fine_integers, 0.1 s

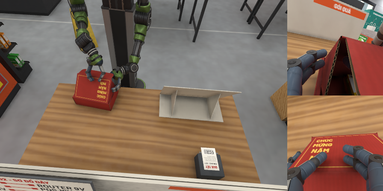R 503 17 190, 60 7 -79, 4 -100 -5, 30, tips 0 -24 145, 12 23 146, -12 23 146. L 508 101 133, 99 -11 -6, -10 -98 18, 31, tips 0 22 145, 12 -24 147, -12 -27 147. Base. Camera 1139 430 955, -60 -10 -80, -20 98 2
50350,1657,19035,-29155,-378,-9811,2997,0,-2432,14529,1151,2293,14642,-1152,2257,14638,50784,10100,13301,21438,745,20054,3068,0,2246,14539,1152,-2366,14679,-1151,-2698,14671,0,0,0

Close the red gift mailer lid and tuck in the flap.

50339,1653,18987,-29147,-363,-9809,3001,0,-2366,14531,1151,2305,14647,-1152,2368,14668,48995,10428,13328,21414,655,19993,2983,0,2371,14564,1151,-2326,14683,-1151,-2254,14673,-7,-1,1
